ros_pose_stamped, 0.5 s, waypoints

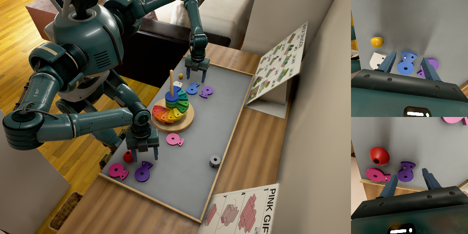R 431 -281 809, 11 -17 -98, 85 53 0, 66. L 424 234 789, 0 -3 -100, 100 8 0, 68. Base. Camera 714 -606 1564, -27 57 -78, 90 43 -1
right_pose: {position: {x: 0.4308, y: -0.2806, z: 0.8093}, orientation: {x: 0.480, y: 0.871, z: -0.050, w: 0.091}}
right_gripper: {position: 0.0658}
left_pose: {position: {x: 0.4242, y: 0.2336, z: 0.7889}, orientation: {x: 0.677, y: 0.736, z: -0.011, w: 0.010}}
left_gripper: {position: 0.0682}
base: {forward: 0.0000, left: 0.0000, turn_left: 0.000}

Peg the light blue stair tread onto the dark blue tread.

left_pose: {position: {x: 0.4242, y: 0.2333, z: 0.7610}, orientation: {x: 0.677, y: 0.736, z: -0.011, w: 0.010}}
